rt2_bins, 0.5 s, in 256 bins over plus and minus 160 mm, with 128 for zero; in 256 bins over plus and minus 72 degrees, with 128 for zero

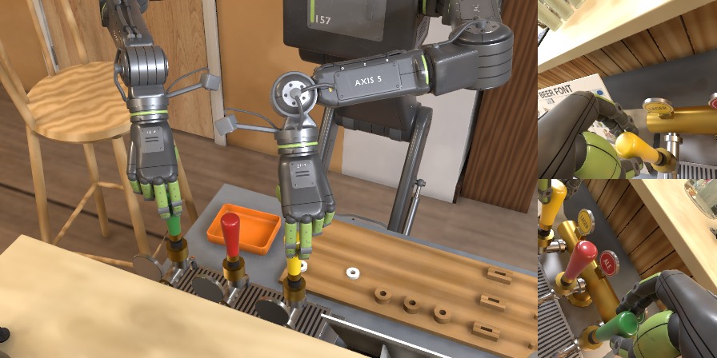R 627 -110 252, 0 0 -100, 84 54 0, 21, tips 16 29 124, 25 65 125, 6 65 126, -10 42 56, -22 41 51. L 626 110 252, 1 0 -100, -83 -55 0, 22, tips 14 -29 124, 24 -66 125, 6 -66 125, -10 -43 56, -22 -42 51. Base. Camera 1284 384 985, -69 -33 -65, -42 91 -2

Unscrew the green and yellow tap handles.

0 128 128 128 128 129 180 232 126 102 138 131 140 132 129 141 134 128 128 128 127 128 128 129 127 128 128 128 179 212 124 153 138 130 115 132 128 115 133 128 128 128 128 128 128 128 128 128
